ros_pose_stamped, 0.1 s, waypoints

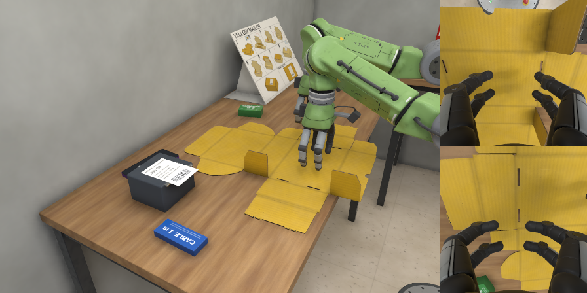R 576 -132 62, 0 6 -100, 1 100 6, 40, tips 18 -31 135, 18 26 130, -18 24 130, -18 -25 130. L 501 45 58, -1 0 -100, 1 100 0, 69, tips 19 42 145, 18 -43 146, -18 -43 146, -18 43 145. Base. Camera 322 804 512, 46 -75 -48, -87 -50 -5
right_pose: {position: {x: 0.5756, y: -0.1318, z: 0.0624}, orientation: {x: -0.004, y: -0.999, z: -0.031, w: 0.000}}
right_gripper: {position: 0.0404}
right_thumb: {thumb_x: 0.0185, thumb_y: -0.0306, thumb_z: 0.1347}
right_index: {index_x: 0.0184, index_y: 0.0258, index_z: 0.1295}
right_middle: {middle_x: -0.0184, middle_y: 0.0240, middle_z: 0.1297}
right_ring: {ring_x: -0.0184, ring_y: -0.0251, ring_z: 0.1295}
left_pose: {position: {x: 0.5015, y: 0.0447, z: 0.0577}, orientation: {x: -0.005, y: -1.000, z: -0.001, w: 0.005}}
left_gripper: {position: 0.0689}
left_thumb: {thumb_x: 0.0186, thumb_y: 0.0422, thumb_z: 0.1453}
left_index: {index_x: 0.0184, index_y: -0.0428, index_z: 0.1456}
left_middle: {middle_x: -0.0184, middle_y: -0.0428, middle_z: 0.1456}
left_ring: {ring_x: -0.0184, ring_y: 0.0426, ring_z: 0.1450}
base: {forward: 0.0000, left: 0.0000, turn_left: 0.000}

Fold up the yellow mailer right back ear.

right_pose: {position: {x: 0.6270, y: -0.1736, z: 0.0481}, orientation: {x: -0.004, y: -0.999, z: -0.041, w: 0.000}}
right_gripper: {position: 0.0398}
right_thumb: {thumb_x: 0.0185, thumb_y: -0.0281, thumb_z: 0.1307}
right_index: {index_x: 0.0184, index_y: 0.0281, index_z: 0.1309}
right_middle: {middle_x: -0.0184, middle_y: 0.0276, middle_z: 0.1310}
right_ring: {ring_x: -0.0184, ring_y: -0.0276, ring_z: 0.1309}
left_pose: {position: {x: 0.5019, y: 0.0448, z: 0.0107}, orientation: {x: -0.005, y: -1.000, z: 0.000, w: 0.002}}
left_gripper: {position: 0.0692}
left_thumb: {thumb_x: 0.0186, thumb_y: 0.0419, thumb_z: 0.1452}
left_index: {index_x: 0.0184, index_y: -0.0422, index_z: 0.1449}
left_middle: {middle_x: -0.0184, middle_y: -0.0422, middle_z: 0.1449}
left_ring: {ring_x: -0.0184, ring_y: 0.0426, ring_z: 0.1453}
base: {forward: -0.0001, left: -0.0001, turn_left: 0.000}
